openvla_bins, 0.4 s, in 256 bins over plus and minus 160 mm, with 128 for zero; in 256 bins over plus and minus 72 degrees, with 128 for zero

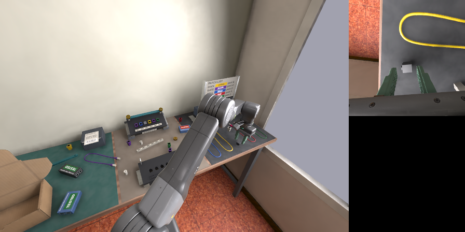R 409 150 873, 0 82 57, -59 -46 66, 37. Base. Camera 665, 0 -82 -57

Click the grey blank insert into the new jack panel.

128 138 135 128 127 128 86 128 128 128
